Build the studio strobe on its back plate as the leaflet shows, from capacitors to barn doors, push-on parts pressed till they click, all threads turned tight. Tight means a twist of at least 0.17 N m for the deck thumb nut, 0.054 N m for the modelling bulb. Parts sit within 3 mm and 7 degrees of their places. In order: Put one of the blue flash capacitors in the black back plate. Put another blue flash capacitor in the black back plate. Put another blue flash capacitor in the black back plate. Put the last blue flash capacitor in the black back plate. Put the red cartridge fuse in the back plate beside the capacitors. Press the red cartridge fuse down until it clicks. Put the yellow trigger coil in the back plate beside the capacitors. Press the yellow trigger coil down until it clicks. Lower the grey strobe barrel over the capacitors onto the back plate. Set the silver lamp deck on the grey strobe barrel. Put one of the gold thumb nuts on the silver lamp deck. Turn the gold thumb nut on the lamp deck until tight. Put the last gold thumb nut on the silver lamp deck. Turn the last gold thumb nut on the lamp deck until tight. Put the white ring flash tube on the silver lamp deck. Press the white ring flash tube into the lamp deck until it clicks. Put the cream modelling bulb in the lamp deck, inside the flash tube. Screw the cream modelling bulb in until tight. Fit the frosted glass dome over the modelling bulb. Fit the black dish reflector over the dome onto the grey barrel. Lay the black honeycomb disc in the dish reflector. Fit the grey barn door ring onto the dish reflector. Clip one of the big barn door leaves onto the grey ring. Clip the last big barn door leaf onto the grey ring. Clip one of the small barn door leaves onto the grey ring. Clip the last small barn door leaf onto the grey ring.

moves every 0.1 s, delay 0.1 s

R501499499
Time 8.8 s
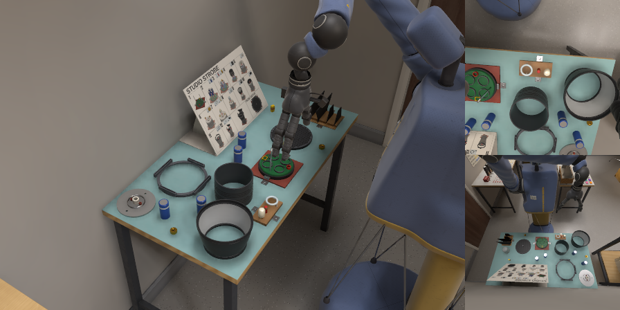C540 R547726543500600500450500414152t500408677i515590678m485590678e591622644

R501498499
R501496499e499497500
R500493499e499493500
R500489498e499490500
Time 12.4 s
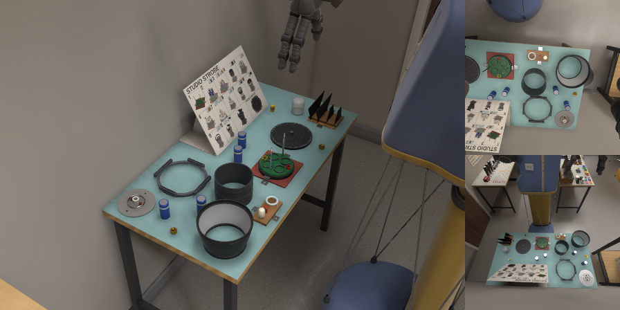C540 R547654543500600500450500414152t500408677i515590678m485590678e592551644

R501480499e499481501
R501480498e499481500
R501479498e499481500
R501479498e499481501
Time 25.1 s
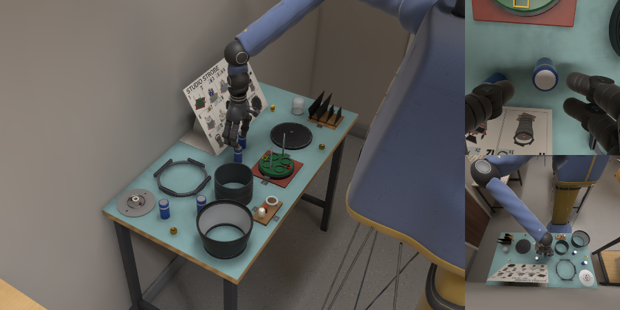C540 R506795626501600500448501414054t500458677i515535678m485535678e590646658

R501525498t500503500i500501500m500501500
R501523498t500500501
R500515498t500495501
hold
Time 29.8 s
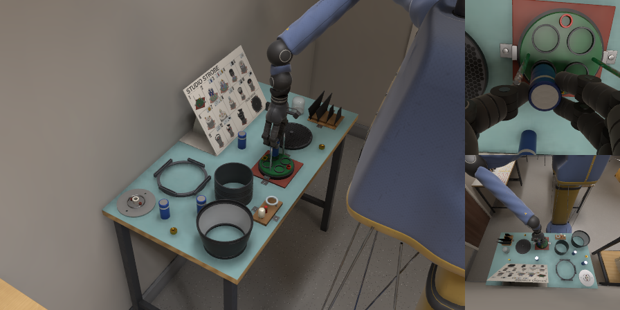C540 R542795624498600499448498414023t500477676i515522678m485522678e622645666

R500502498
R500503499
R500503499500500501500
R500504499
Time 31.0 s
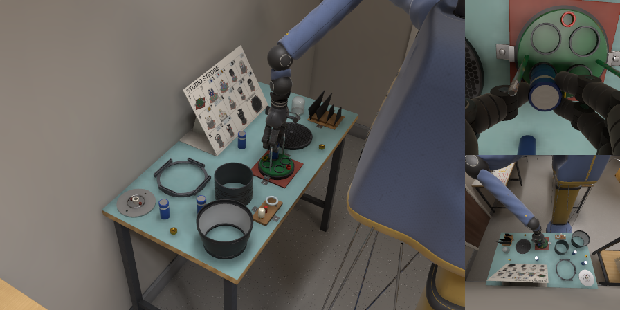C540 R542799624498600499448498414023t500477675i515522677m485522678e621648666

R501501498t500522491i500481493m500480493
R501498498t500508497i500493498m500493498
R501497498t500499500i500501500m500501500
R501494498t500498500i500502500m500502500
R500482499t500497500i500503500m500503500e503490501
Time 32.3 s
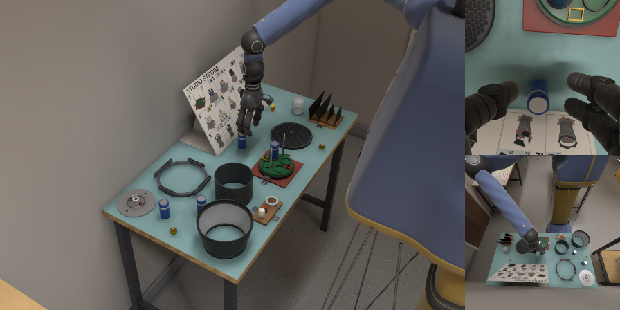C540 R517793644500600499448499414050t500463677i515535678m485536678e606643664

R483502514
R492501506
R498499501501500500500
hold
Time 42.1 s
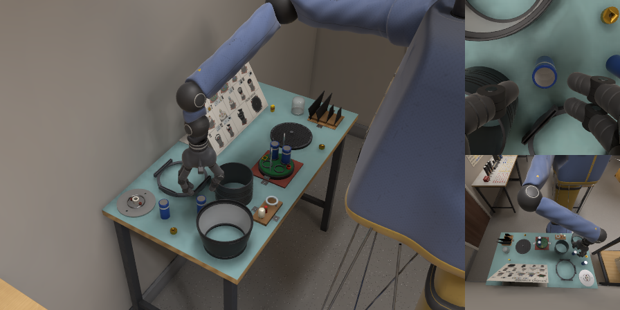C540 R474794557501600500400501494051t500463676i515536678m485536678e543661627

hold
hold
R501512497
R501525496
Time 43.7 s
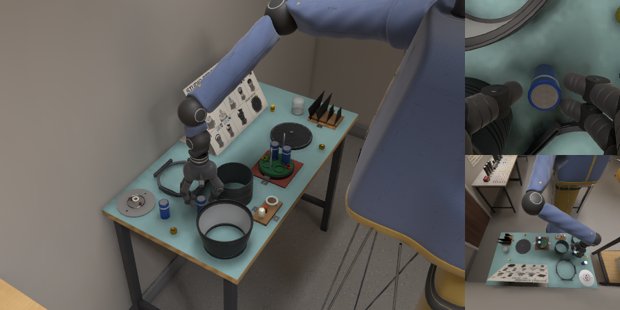C540 R475806556500600500400500494040t500468676i515530678m485530678e543669624

Rt500504500i500495500m500495500
Rt500504500i500495500m500495500
Rt500504500i500495500m500495500
Rt500504500i500495500m500495500
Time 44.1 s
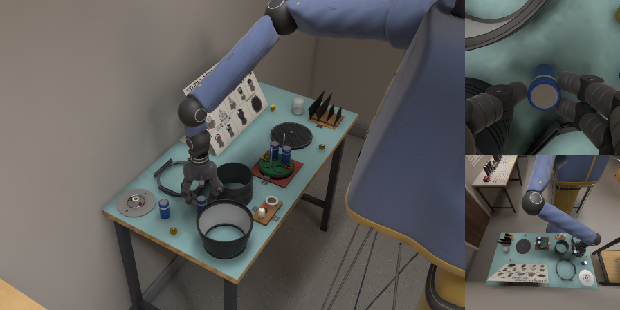C540 R475806556500600500400500494030t500472676i515524678m485524678e543669624

Rt500499500i500499500m500499500
Rt500511496i500492497m500492497
Rt500523491i500483493m500483493
Rt500532485i500476490m500476490
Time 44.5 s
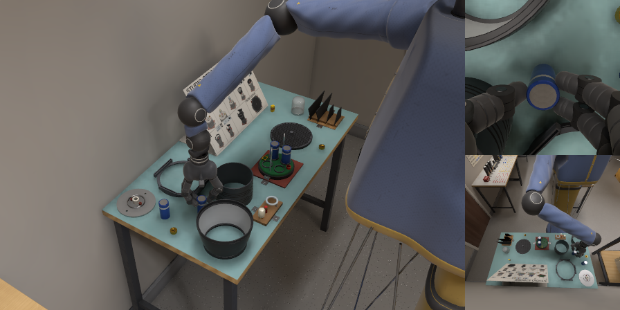C540 R475806556500600500400500494026t500474676i515522678m485522678e543669624

R500499498t500530486
Ri500475490m500476490
Rt500529487
hold
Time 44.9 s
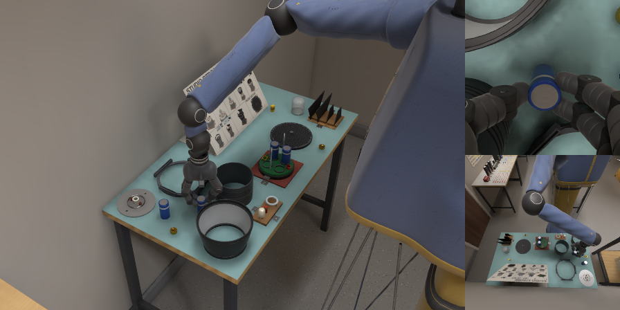C540 R475806556500600500400500494023t500476675i515522678m485521677e543669624

hold
R501485499e499490503
R501470499e499480506
R500456499e501474509
R501447499e502470510
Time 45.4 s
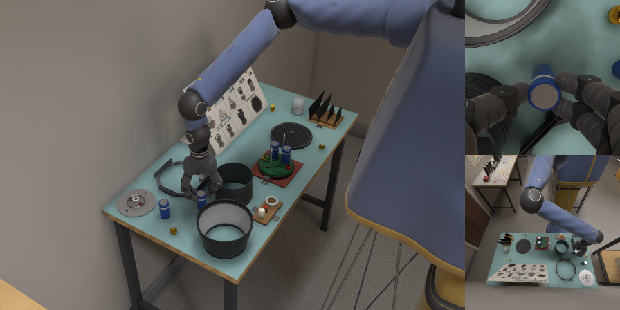C540 R475798556500600500400500494023t500476675i515522678m485521677e542665625

R502442503e505468512
R504445511500499499500e511468516
R512463529500498499500e522475523
R518482544500497499500e533484529
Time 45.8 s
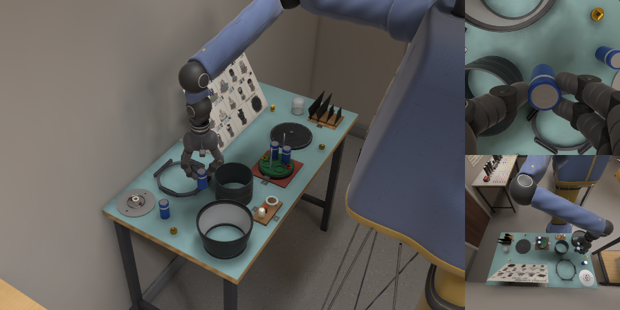C540 R476775560499600500400499492023t500476675i515522678m485521677e546650631

R523493552500497500500e540492531
R524498553500497500500e542493530
R528502550500497500500e542495527
R533504545500497500500e545498526
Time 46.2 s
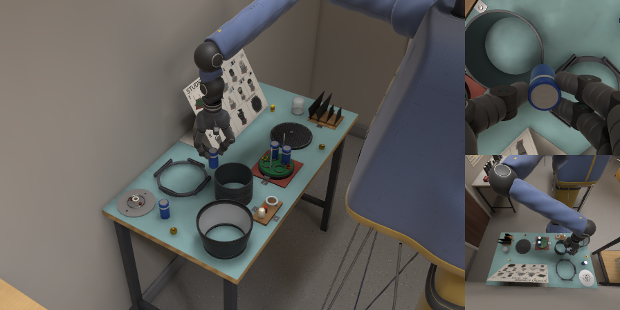C540 R486773584499600500401499488023t500476675i515522678m485521677e562645645

R539508540501497500500e546501524
R544512534501497500500e547503522
R548514526500496500500e549507520
R550517521500497500500e549507518
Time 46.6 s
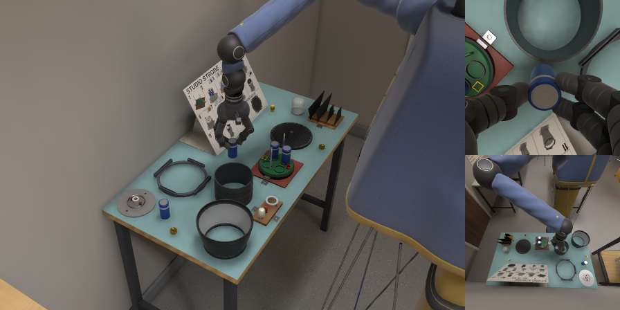C540 R504778601499600501402499483023t500476675i515522678m485521677e583644656

R553518518500497500500e549508515
R551518514500497500500e548508513
R545519511500498500500e543509510
R537520509500498500500e534510506
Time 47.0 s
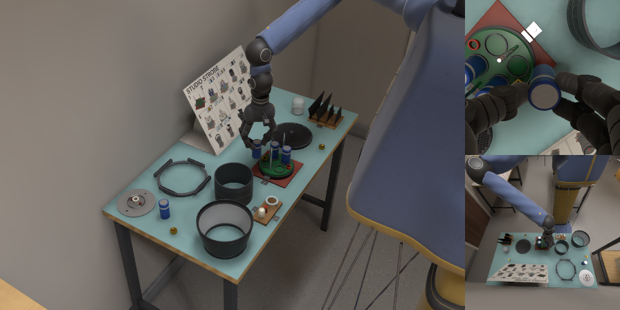C540 R526787610498600500402498478023t500476675i515522678m485521677e604647663

R522518506e520509503
R510515502e508510500
R504508500e504506500
Re502501500
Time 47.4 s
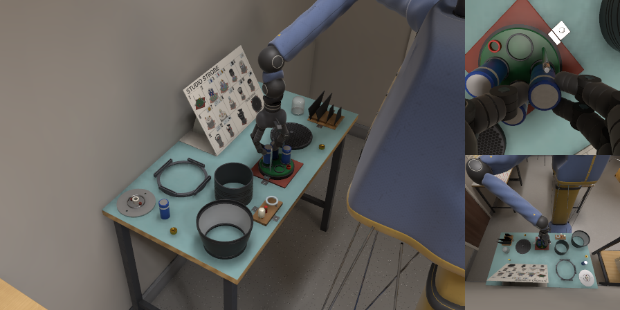C540 R535794612498600500403498477023t500476675i515522678m485521677e613651664

hold
hold
R500500498501500500500
R500502497
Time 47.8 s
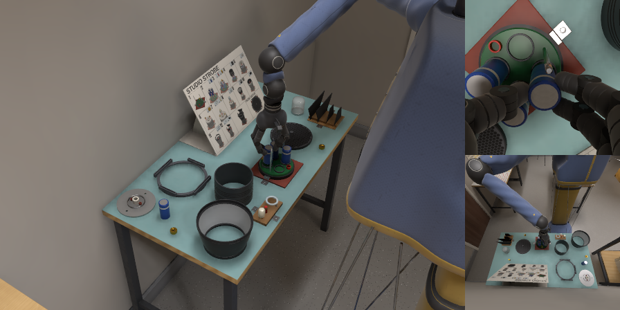C540 R535795612498600500403498477023t500476675i515522678m485521677e613651664

R500502497501500501500
R500502498
R501503499
R501504499
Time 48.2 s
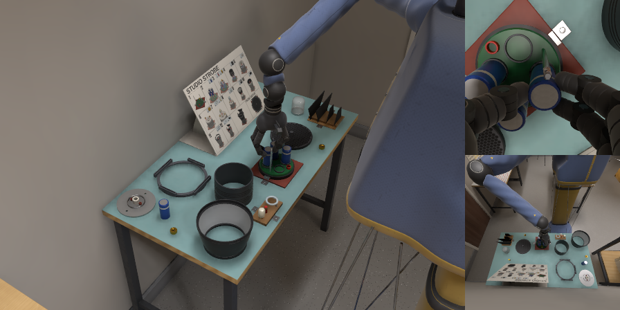C540 R535796612497600501403498477023t500476675i515522678m485521677e613653664

R500504499
R500505499
R500506498
R500507498
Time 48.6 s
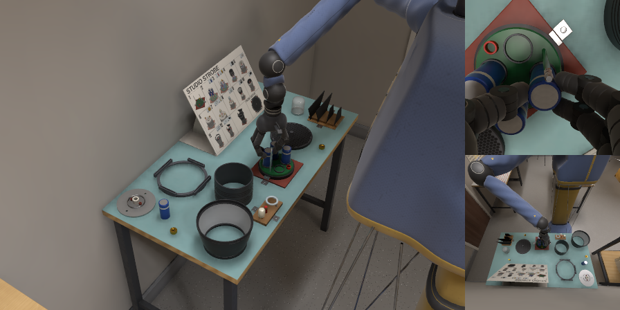C540 R535798612497600501403498477023t500476675i515522677m485521677e613654664

hold
hold
hold
R501501499t500522492i500480493m500482494
R501498498t500507498i500493498m500494498
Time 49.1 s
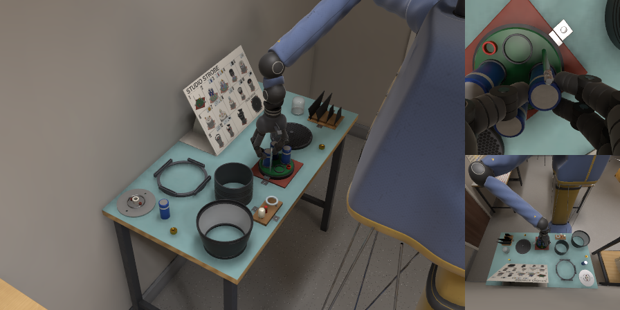C540 R535799612497600501403498477023t500476675i515522677m485521677e612654664

R500496498t500499500i500501500m500501500
R500494498t500498500i500502500m500502500
R500483498
R499471497500499500500e504483503
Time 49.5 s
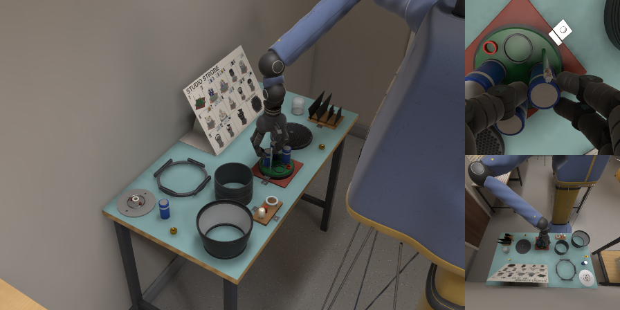C540 R535798612497600501403498477028t500473676i515524678m485524678e613654664

R491463492500495500500e494479501
R479462485500490499500i500503500m500503500
R465477477500483499500t500499501
R454496471500478499500t500498501e446500486
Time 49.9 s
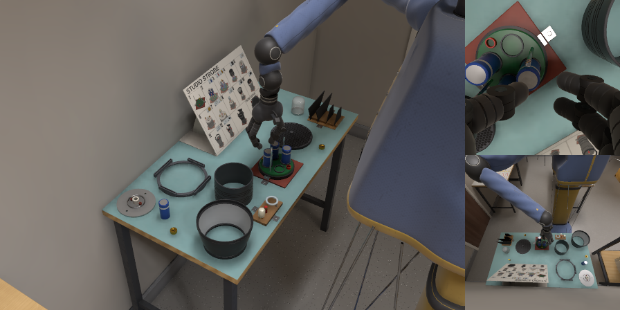C540 R528782608497600501406497466029t500474675i515525678m485524678e610646664

R450505468500477499500m500502500e440502482
R449506467500476499500
R451506467500476500500
R452505467500476501500e449506475
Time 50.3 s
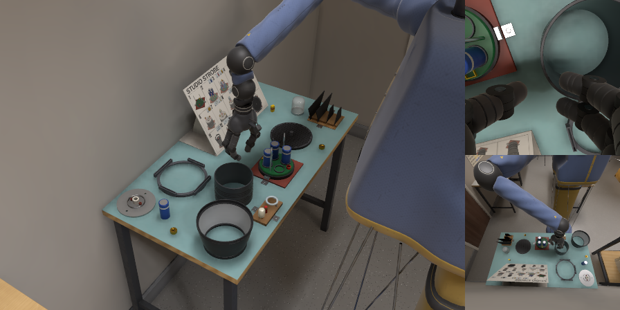C540 R506785594499600500424499434033t500472676i515527678m485527678e584646656

R452506468500476501500e447503471
R452506469501477500500
R451506468501476500500
R452506468500477500500e455503466
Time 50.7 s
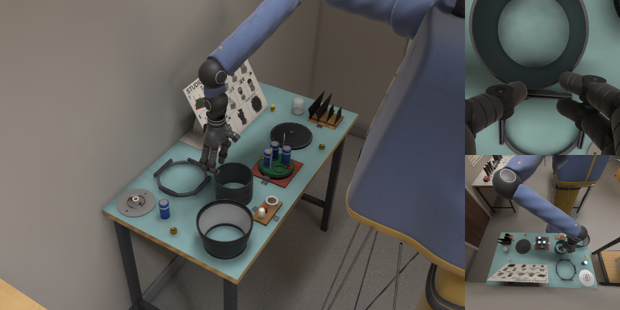C540 R488788581499600500449499414033t500472676i515527678m485527678e560648643

R451506468500476501500e454502462
R451505468501476501500e455501459
R452505468501477501500e459503458
R453505468500477501500e462504457
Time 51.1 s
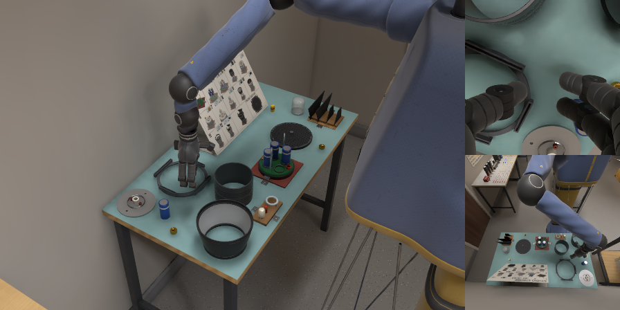C540 R463792566500600500489500401033t500472676i515527678m485527678e539648625

R457505472500479501500e464504457
R464504476501483501500
R473502482501487501500
R483501488500491501500
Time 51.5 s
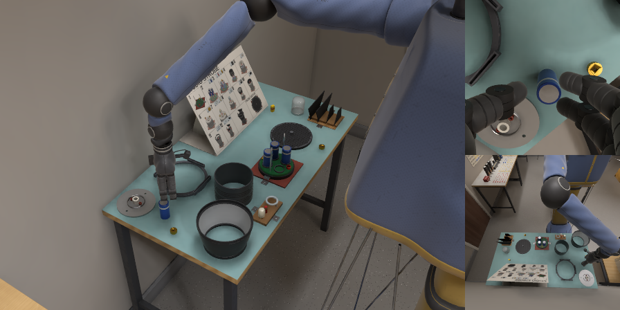C540 R445794554500600500519500402033t500472676i515527678m485527678e523649607

R492500494500496501500
hold
hold
hold
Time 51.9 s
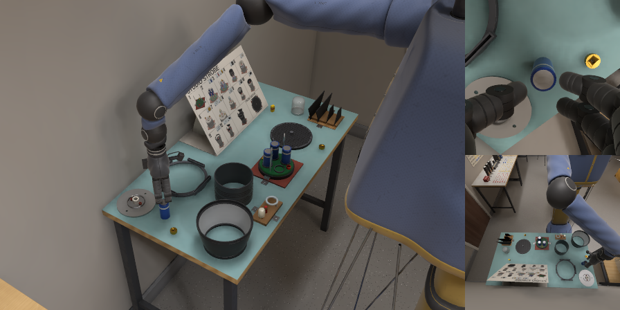C540 R442795552500600500524500403033t500472676i515527678m485527678e520650602

hold
R501512499t500491500i500509500m500509500
R502524500501500500500
R502526500
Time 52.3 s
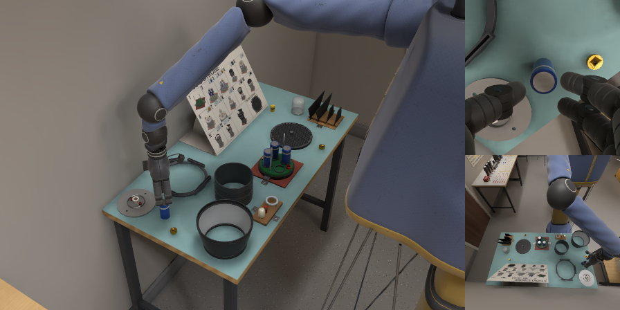C540 R442799552500600500524500403040t500468677i515530678m485530678e520651601

R500520499
R500511498e498509493
R501503498
hold
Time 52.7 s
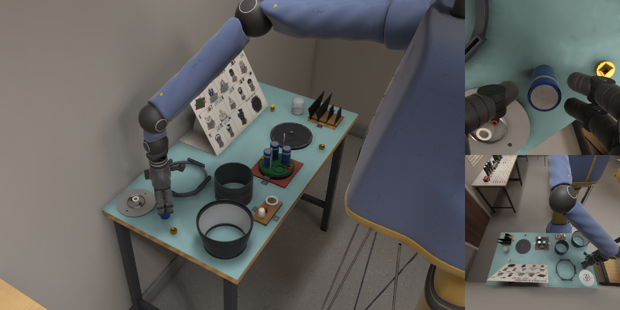C540 R442806552500600500524500403050t500463676i515536678m485536678e520658599

hold
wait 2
Rt500505500i500495500m500496500
hold
Rm500496500
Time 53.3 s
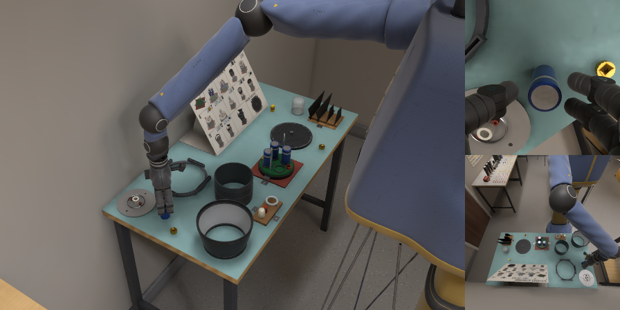C540 R442807552500600500524500403050t500464676i515535678m485536678e520657599

Rt500505500i500495500m500496500
Rt500504500i500495500m500496500
Rt500504500m500496500
Rt500504500i500495500m500496500
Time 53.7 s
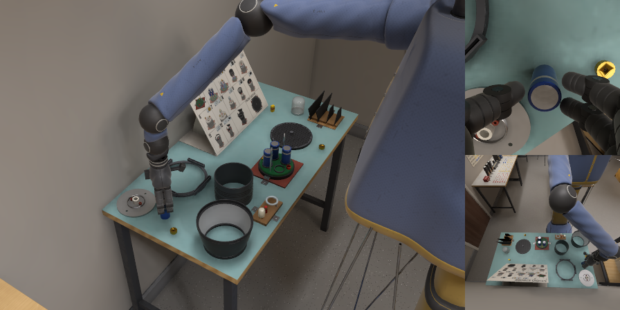C540 R442806552500600500524500403037t500470676i515529678m485530678e520657599

Rt500504500i500495500m500496500
Rt500504500m500496500
Rt500504500i500495500m500496500
Rt500499500i500501500m500496500
Rt500501500i500499500m500501500
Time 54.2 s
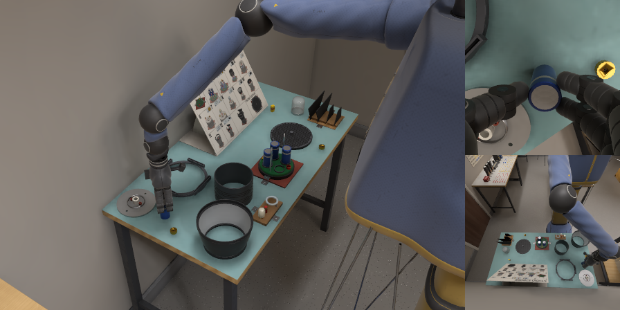C540 R442806552500600500524500403028t500474677i515524678m485525678e520657599

Rt500512496i500491497m500492498
Rt500524490i500482493m500484494
Rt500523490i500482493m500483494
Rt500522491i500482494m500483494
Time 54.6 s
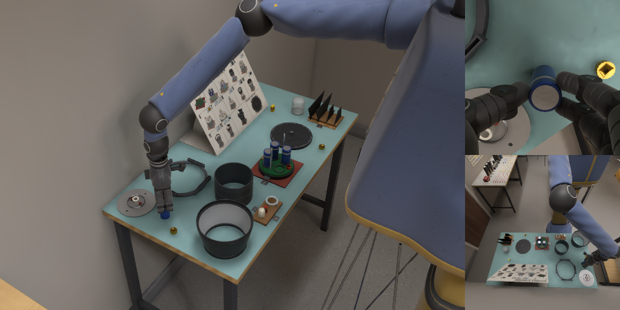C540 R442807552500600500524500403025t500477676i515523678m485524678e520657599

Ri500482494
hold
hold
R500485499
R501470500
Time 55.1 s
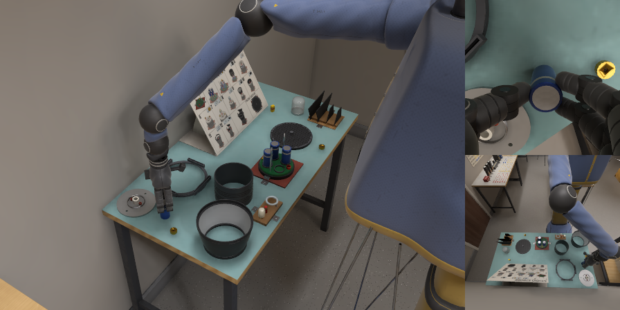C540 R442807552500600500524500403024t500477676i515523678m485524677e520657599

R508457503t500522491i500481493m500481494
R517452506t500524490i500479493m500480493e511467523
R531460514t500527488i500477491m500478492e520469532
R545474521499500499500t500530486i500475490m500476490e528478539
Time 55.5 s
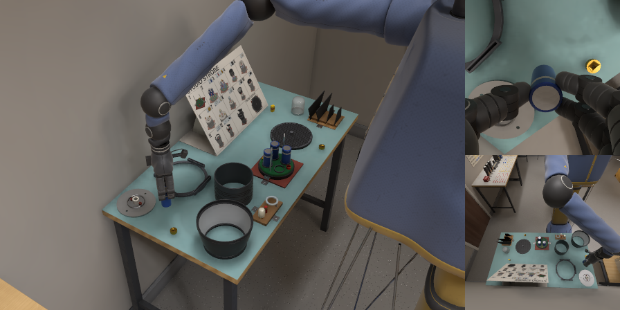C540 R445790554499600501524501403023t500477676i515522678m485524678e523645607

R551482524
R552485525
R552486525
R553486524499500499500
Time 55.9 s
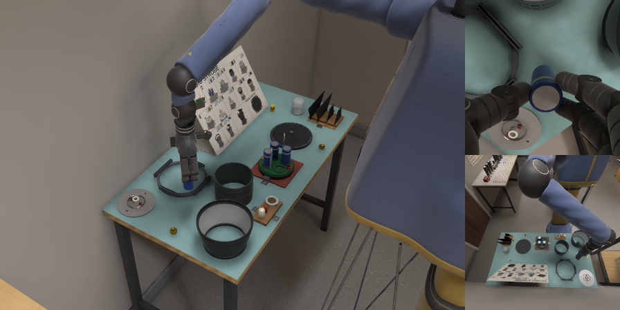C540 R466781565498600500524500403023t500478676i515522678m485523677e538637625

R553485525
R553485525
R553486525e542483529
R552486524e545483528
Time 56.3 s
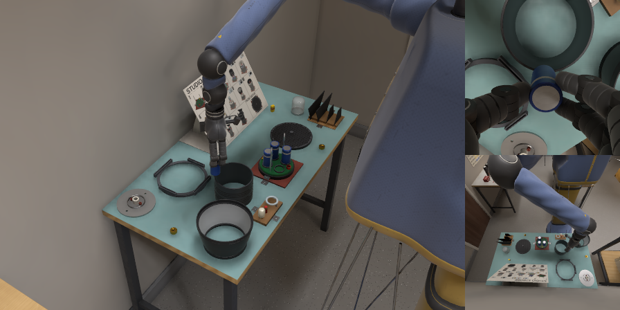C540 R489775577498600499524500403023t500478676i515522678m485523677e557632642

R551485524499500499500e549488527
R552486524e554491527
R551484525e555490524
R552486525e557490522
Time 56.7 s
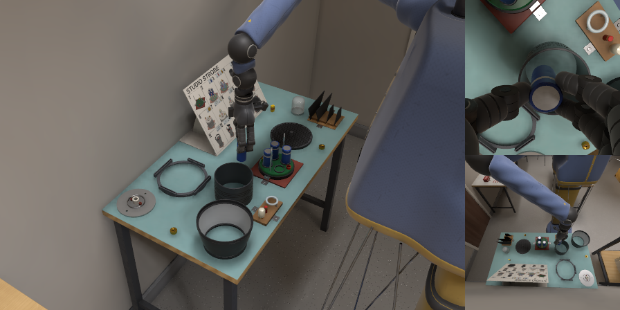C540 R509770587498600499524499403023t500478676i515522678m485523677e579625654

R551485524e559492519
R550488523499500499500
R546502521e565520516
R538518519e557540512
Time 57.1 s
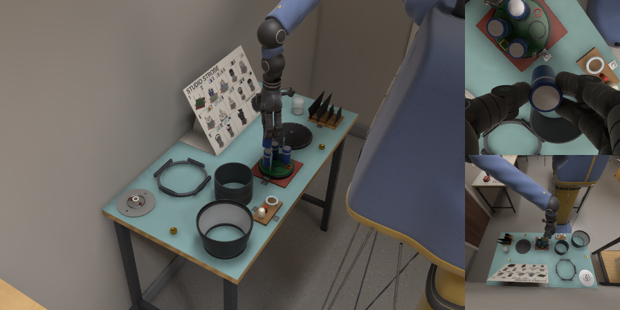C540 R535763600499600498524498403023t500478676i515522678m485523677e606622663

R523538511e530542506
R508551503
R499550499
R499544498
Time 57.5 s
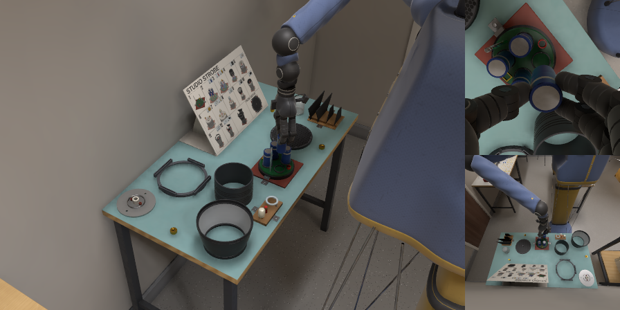C540 R546779606499600497524497403023t500478676i515522678m485523677e619638666

R500530498e496518498
R502520498e498510499
R501508499
R501501499
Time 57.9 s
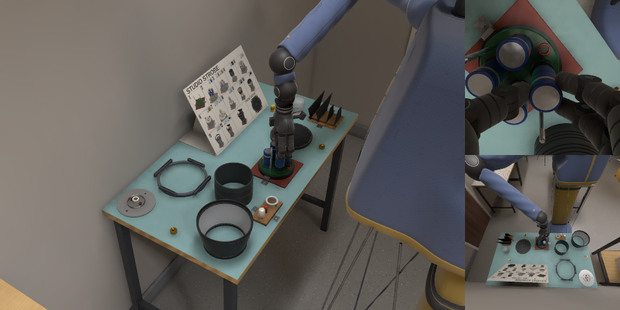C540 R546794606500600497524497403023t500478676i515522678m485523677e616646665

hold
hold
hold
hold
R500500499
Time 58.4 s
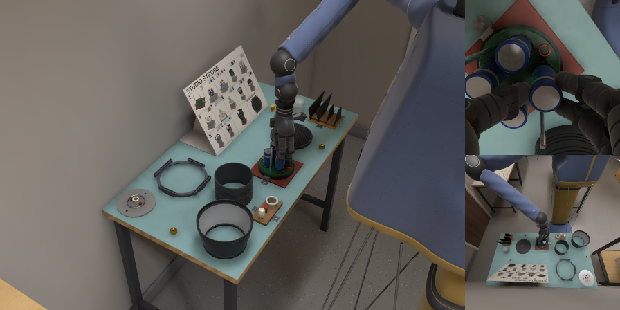C540 R546795606499600497524498403023t500478676i515522678m485523677e616647665

R500502499
R500503499500500499500
R500503499
R500503499
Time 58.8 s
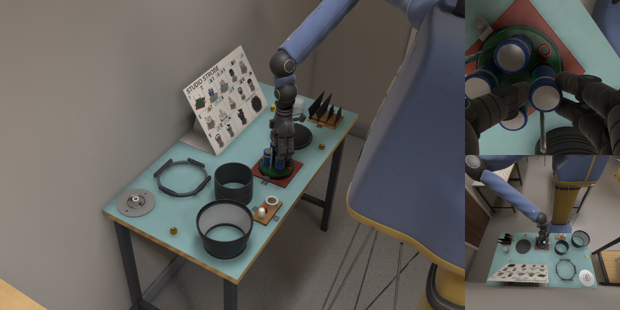C540 R546796606499600497524497403023t500478676i515522678m485523677e615648665

R501503499
R501504499
R501505499
R500506498
